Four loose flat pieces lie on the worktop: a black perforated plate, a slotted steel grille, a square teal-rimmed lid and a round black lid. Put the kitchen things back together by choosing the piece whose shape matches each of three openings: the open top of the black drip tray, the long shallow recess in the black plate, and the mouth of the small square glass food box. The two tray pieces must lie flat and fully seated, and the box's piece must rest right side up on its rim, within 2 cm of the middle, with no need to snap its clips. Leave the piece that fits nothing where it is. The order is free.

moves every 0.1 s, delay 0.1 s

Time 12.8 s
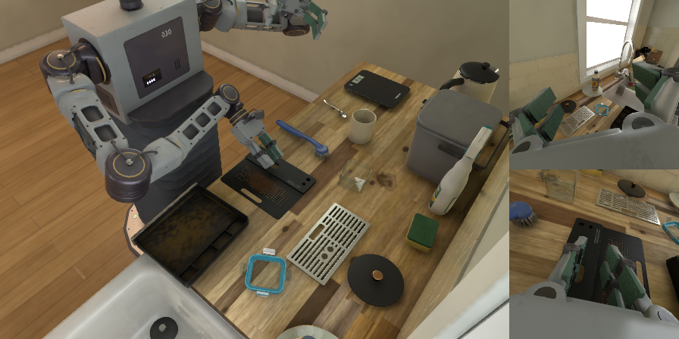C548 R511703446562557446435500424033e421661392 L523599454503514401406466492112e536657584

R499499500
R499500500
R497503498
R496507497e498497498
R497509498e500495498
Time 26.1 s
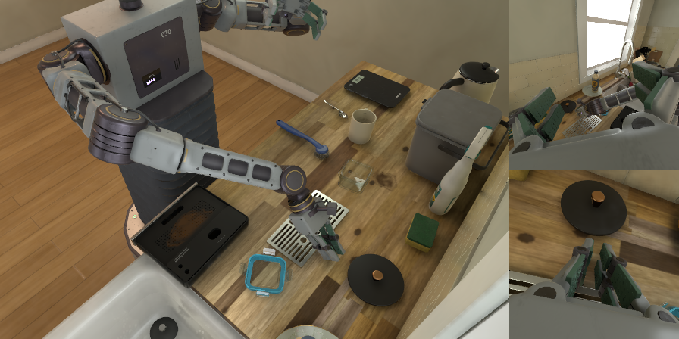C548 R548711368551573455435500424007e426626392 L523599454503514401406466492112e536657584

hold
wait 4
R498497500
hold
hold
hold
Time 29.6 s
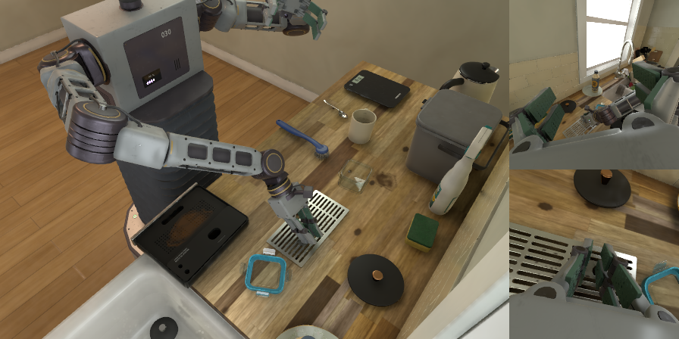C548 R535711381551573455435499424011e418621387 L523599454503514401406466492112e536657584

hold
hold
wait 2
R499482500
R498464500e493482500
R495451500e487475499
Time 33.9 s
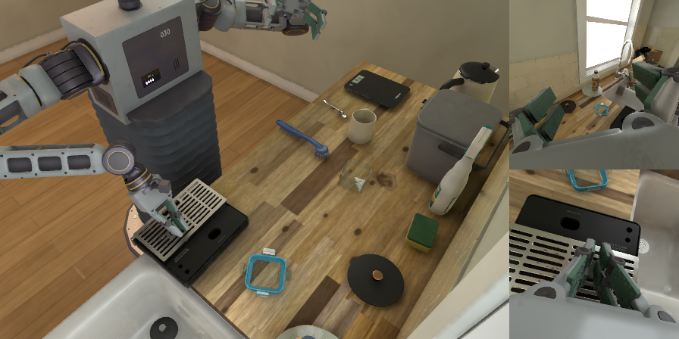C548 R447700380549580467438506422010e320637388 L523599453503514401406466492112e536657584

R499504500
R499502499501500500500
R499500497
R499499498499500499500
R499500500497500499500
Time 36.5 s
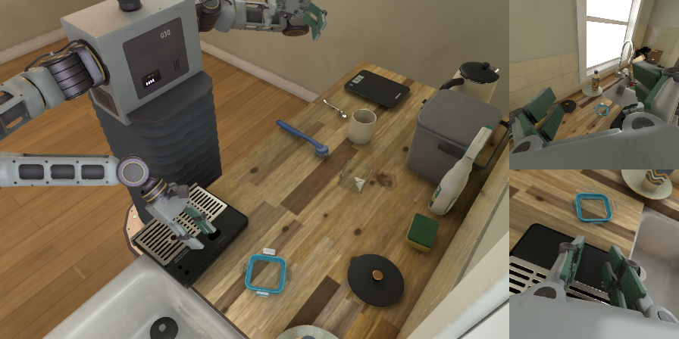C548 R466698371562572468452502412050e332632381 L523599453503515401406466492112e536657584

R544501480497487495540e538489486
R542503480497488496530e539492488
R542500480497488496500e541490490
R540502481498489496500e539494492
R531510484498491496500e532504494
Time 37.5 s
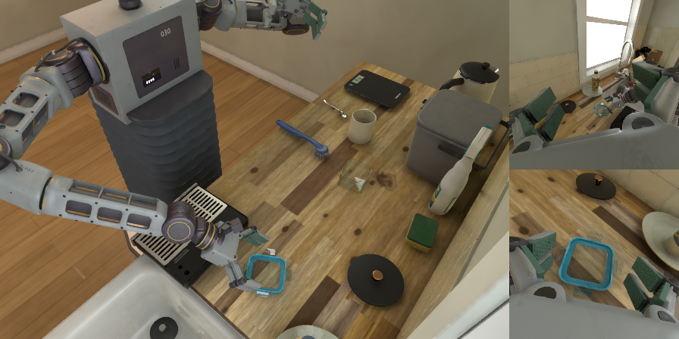C548 R500705356577563487483500401112e363629372 L523599453503514401406466492112e535656585

hold
hold
hold
R499499501
R499499501
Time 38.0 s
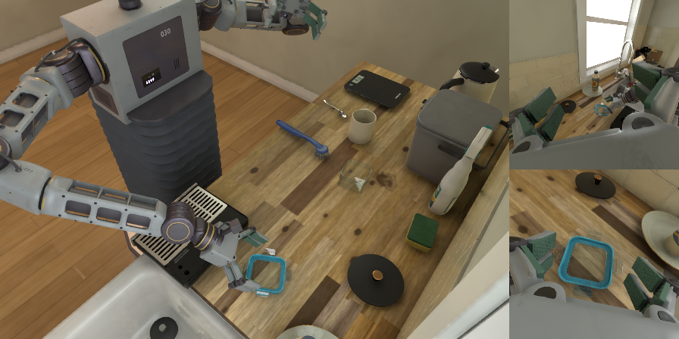C548 R500705356577563487483500401112e363629372 L523599453503514401406466492112e535657585

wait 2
R500504502
R500510502500499500500
R500512502
R500510501
R499508501
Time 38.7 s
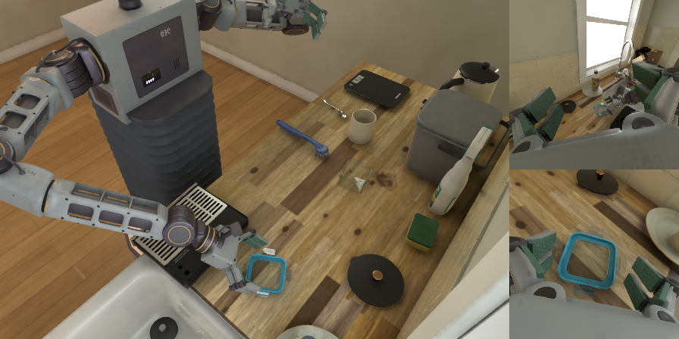C548 R500709356577563488484500401112e364631372 L523599453503514401406466492112e535657585

R499505501
R499502501
hold
hold
R500498502500500500475
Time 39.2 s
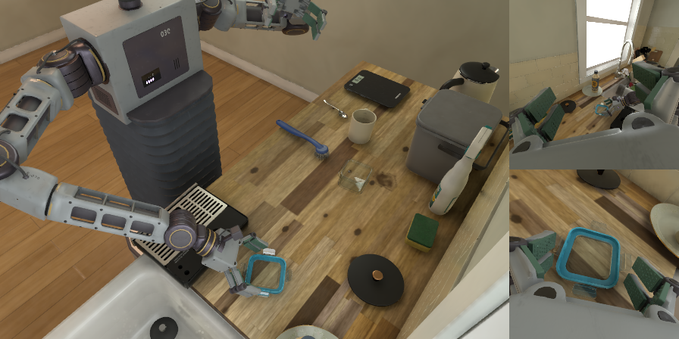C548 R500712356577563488484500401112e364633372 L523599453503514401406466492112e535657585

hold
hold
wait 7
R499498501
hold
hold
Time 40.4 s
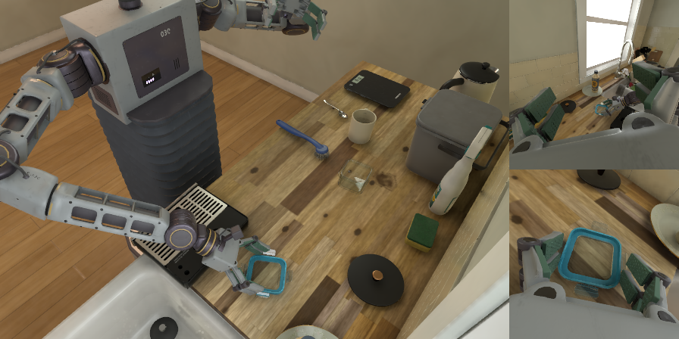C548 R500712356577563488484500401097e364633372 L523599453503514401406466492112e535657585

R499481502 L504504499500499503500
R500465504502501499500e498484501 L508509497500497505500
R504461511507502497500e499484501 L510512496499497506500
R508468518512502494500e501490501 L510512497499497506500
R511476521515502492500 L512513496500497507500
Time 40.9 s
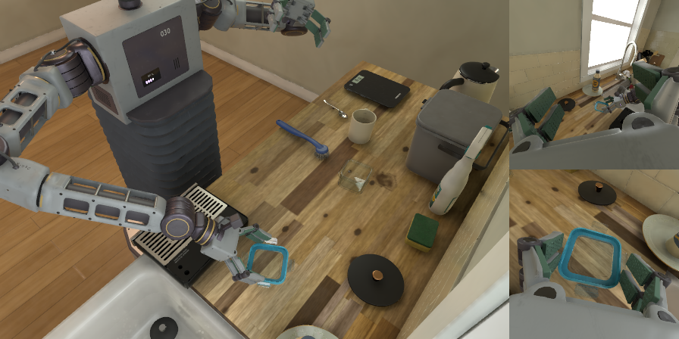C548 R502700359578561490482507402097e362628372 L527603452505514401409460489112e535658585

R512484522516503492500 L512514495500496508500
R512486522516503492500 L513513494500496508500
R511487524517503491500 L512514494500496508500
R512485524517503491500 L512515495500496507500
R511486524517503492500 L512515495499496508500
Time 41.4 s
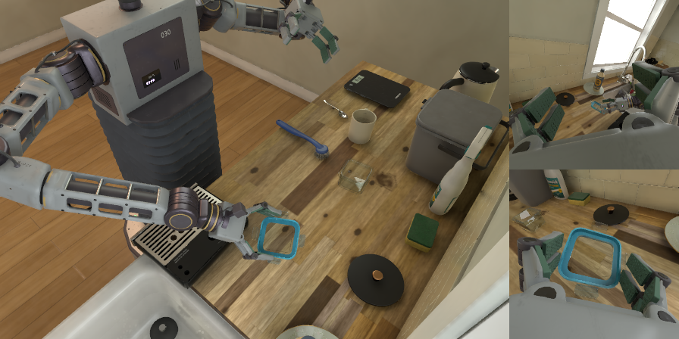C548 R508692370586550503480539410097e362628372 L534612448510515402417447483112e534663585

R512485524516503491500e506510499 L513515495499496508500e497507497
R511487523516503491500e506512499 L513514494500496508500e498509496
R510488521514502493500e505513499 L511513495500497507500e499504495
R508490519512502494500e503519499 L509511496500497506500e499507495
R507490517511502494500e501526500 L508509497500497505500e498510495
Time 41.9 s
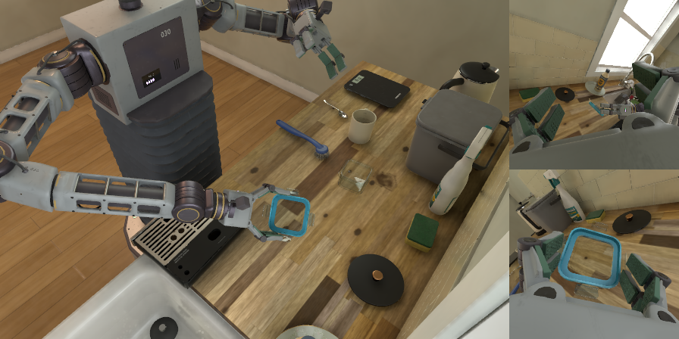C548 R514685381592536511483566426097e364633372 L541620445514516402426436479112e532666585

R506490516510502494500e500530501 L508509497500497505500e498509494
R506490516510502494500e501530502 L507509497500497505500e499506495
R506492516510502495500e503530503 L507509497500497505500
R507491515510502495500e504533505 L508509497499498505500
R507490515511502494500e504532506 L508509497499498505500
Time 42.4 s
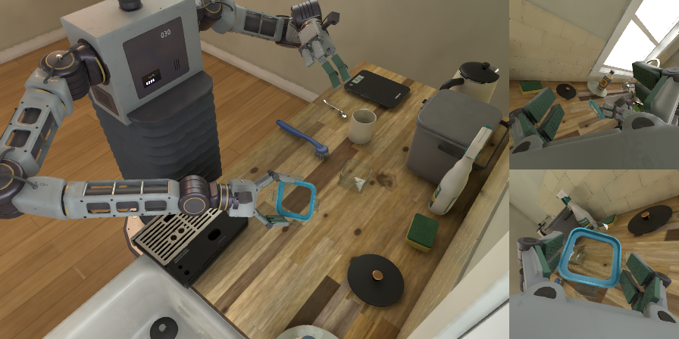C548 R518681389596525514487580441097e363649373 L545625443518517403434429475112e531670583

R507490515511502494500e505533508 L508509497500497505500
R507490516511502494500e507536510 L508510496500497505500
R508489516511503494500e508540513 L509510496500497505500
R508489517512503493500e510541515 L510511496500497506500
R509488518513503493500e512543519 L511511496500497507500
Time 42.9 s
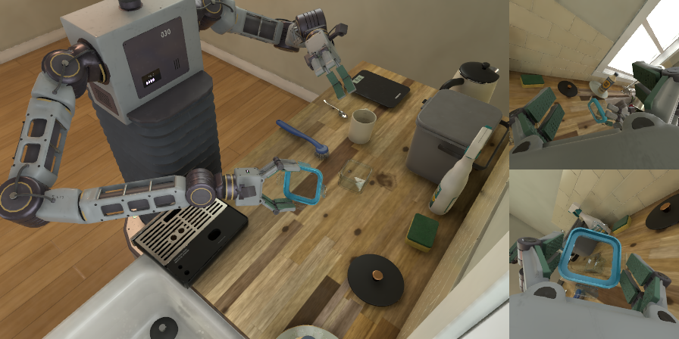C548 R523677397598513513493592460097e365667378 L551632441521519404443423473112e530673582

R509488519515503492500 L511512495499497507500
R510487521516503492500 L511513494499496507500
R511486522516503491500 L512515494500496508500
R511485522516503491500 L512515494500496508500
R511486521517504491500 L512515495500496507500
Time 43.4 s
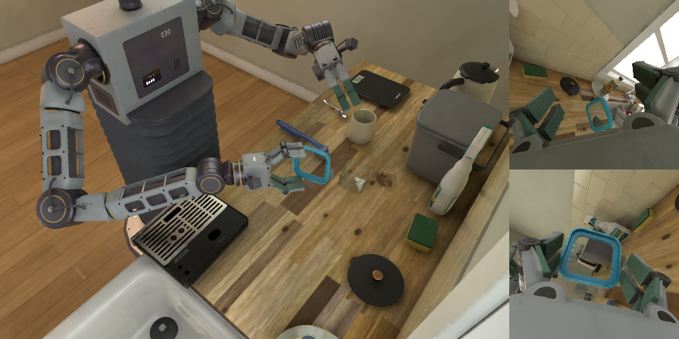C548 R528671406599498510504599485097e372692392 L557639438524520405455416471112e529678578

R511487521517504492500 L511514494500496507500
R510487521516504492500e526535554 L511514494500496507500
R510487521516503492500 L506513492500497506500
R510487520515503492500 L499511489500498504500
R509488518514503492500 L494510487500498503500
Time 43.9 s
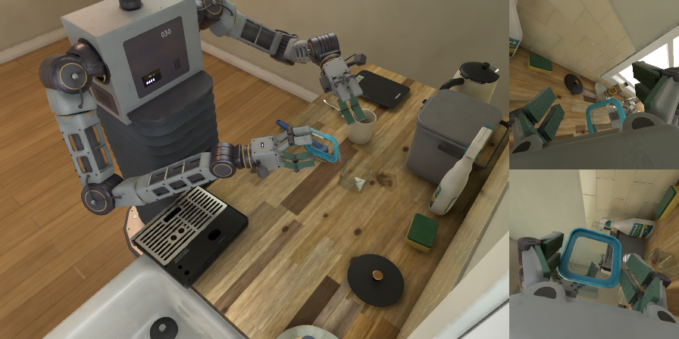C548 R535664419598481500519596518097e384713420 L563648434527524407469410468112e528682574

R507489515513503493500e523513555 L492510487
R504492511509502496500e516507541 L493507491500499502500
R500495505504501498500e508502518 L496502496
R498498501e503500502
Re501499497
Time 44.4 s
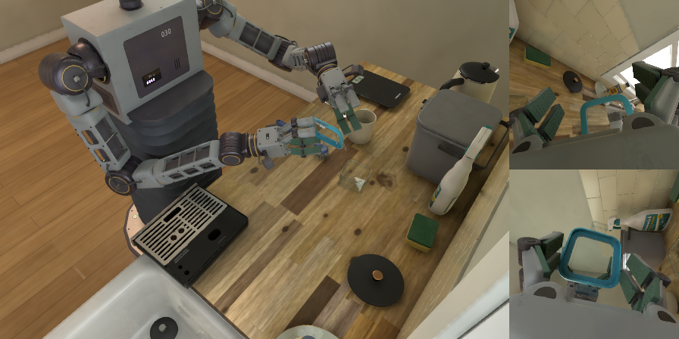C548 R538660425596474492528591532097e393719444 L561652429528525407473409468112e526685569

hold
hold
hold
hold
L497497500
R498498499
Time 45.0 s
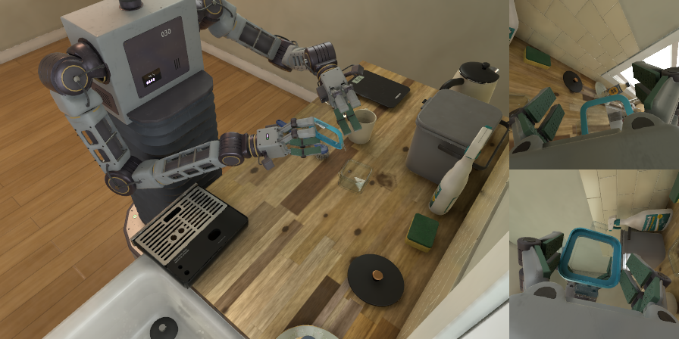C548 R538661424596474492528591532097e393719444 L561652429528525407473409468112e526685569

hold
L498498500
hold
hold
L494500495498500500500
R498498500 L490503490497500500500
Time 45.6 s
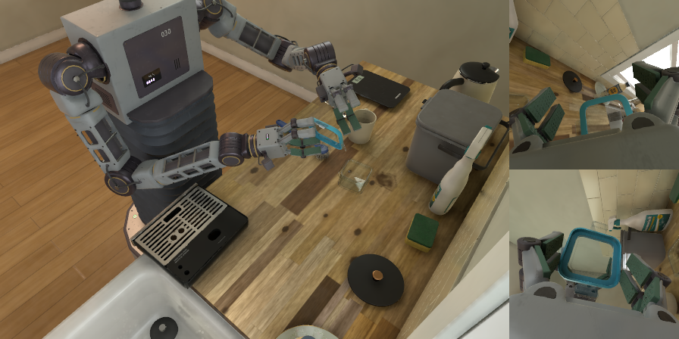C548 R538660424596474492528591532097e393719443 L561652429528524407473409468112e526685569

L488505488
L489504490
L491503492
L493502494
L494501495
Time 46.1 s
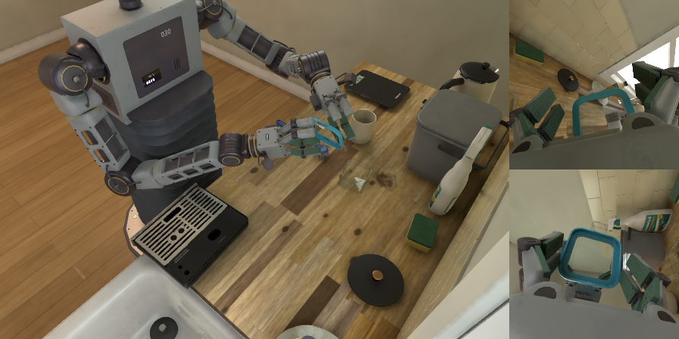C548 R538660424596473492528591532097e393719443 L556654424528522407473409470112e524689564

L495500497
hold
hold
L499498500500500500475
hold
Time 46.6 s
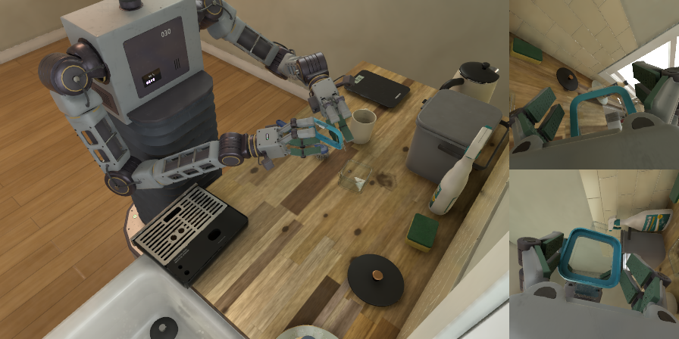C548 R538660424596473492528591532097e393719443 L555655422528522407473408470112e523690563

hold
hold
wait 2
R498498500500500500515
hold
hold
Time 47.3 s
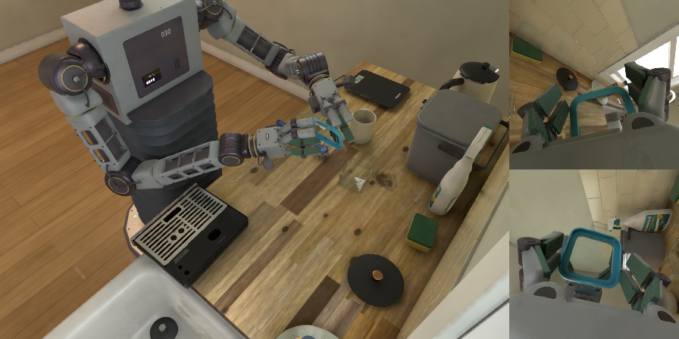C548 R538660424596474492527591532098e393719443 L555655422528522407473408470097e523690563

hold
hold
hold
R490504491e492501494 L508495509502500499500
R480509483e481503490 L517493518504499497500
R472512481e472503486 L519499515508499495500
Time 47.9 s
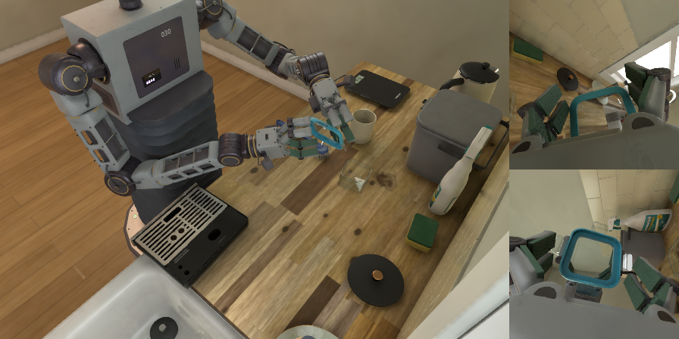C548 R537661423596474492527591532112e391719443 L557655424528523407473409469097e524689564

R468513484e466501483 L514510506512499493500
R465513487e462500483 L513515501514498491500
R465512490e461498483 L513516500514498490500
R467511493e462496485 L513516500514498490500
R470509495e466494486 L513516501515498491500
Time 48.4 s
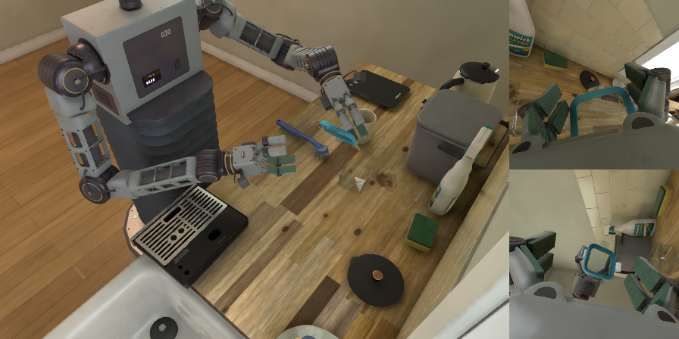C548 R520669414596474492527591532112e372720436 L566660428534537414462422451097e529682566

R482505497e480496490 L513517501515498491500
R493501499e495498495 L513517501515498491500
Re502499497 L514516501515498490500
L514516501515498490500
L513516501515498490500
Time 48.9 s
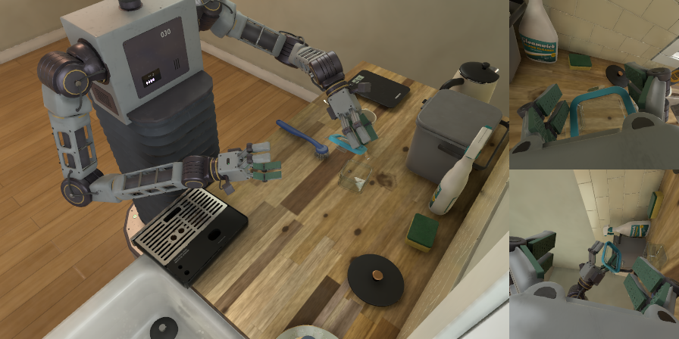C548 R513672413596474492527591532112e363719432 L574670428545553428452446431097e532677562

L513516501514498490500
L513515501514498491500
L513516501514498491500
L512518501514498491500
L511521501513498491500
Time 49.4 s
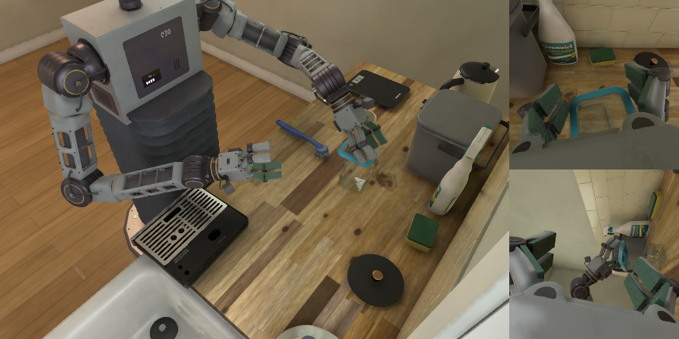C548 R513672413596474492527591532112e363719432 L581679428557562445448475418097e534674555

L508527501509499494500
L504530501505499497500
L501520501
L499506501
hold
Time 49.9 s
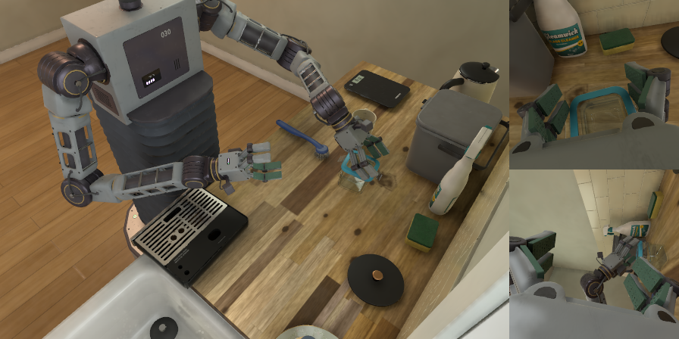C548 R513672413596474492527591532112e363719432 L586693429564563456448492415097e533675552

hold
L498502501
L498506501499501501500
L498508501
L498506501499500500500
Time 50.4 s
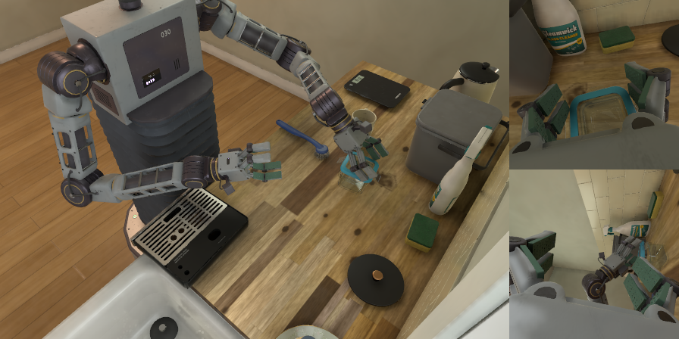C548 R513672413596474492527591532112e363719432 L585695429563563455448492415097e533676553

L495503500
L493500499
L492498499500500499500
L493499499500500498500
L495500500501500496500
